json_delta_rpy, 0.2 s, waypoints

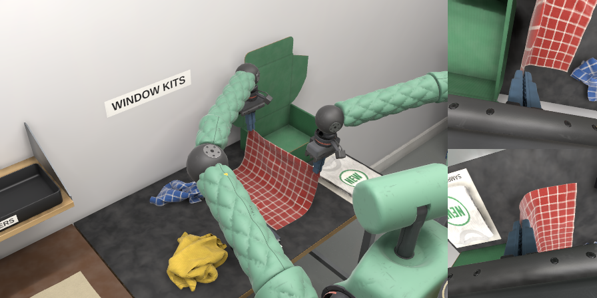R 537 -265 183, 10 1 -99, -1 100 1, 2. L 869 -261 182, -12 0 -99, -2 100 0, 2. Base. Camera -288 776 1223, 63 -50 -59, -63 -78 -2

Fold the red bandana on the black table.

{"right": {"position": {"x": -0.1, "y": -14.2, "z": -19.5}, "rotation": {"roll": -0.2, "pitch": -0.1, "yaw": 0.0}, "grip": 0.05}, "left": {"position": {"x": 0.8, "y": -15.1, "z": -19.7}, "rotation": {"roll": 0.0, "pitch": -0.2, "yaw": 0.0}, "grip": 0.05}}
